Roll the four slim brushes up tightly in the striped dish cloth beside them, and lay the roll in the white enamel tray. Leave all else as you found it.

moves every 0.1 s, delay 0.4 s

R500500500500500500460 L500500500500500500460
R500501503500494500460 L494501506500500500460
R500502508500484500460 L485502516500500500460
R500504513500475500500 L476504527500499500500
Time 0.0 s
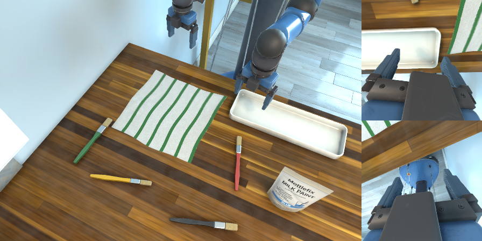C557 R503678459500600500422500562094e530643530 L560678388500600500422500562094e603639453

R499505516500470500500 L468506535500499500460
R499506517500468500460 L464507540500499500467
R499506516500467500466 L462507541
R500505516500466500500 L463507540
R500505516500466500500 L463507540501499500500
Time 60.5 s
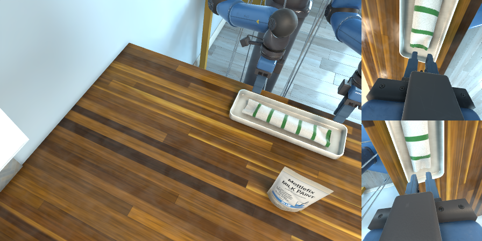C557 R566675396491598482457480412020e539646475 L624675368491598481543521588020e638642454

hold
hold
hold
hold
hold
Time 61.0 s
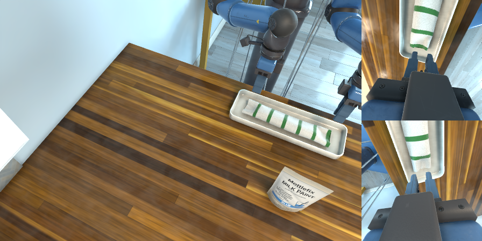C557 R566675396491598482457480412020e539646475 L624675368491598481543521588020e638642454

done
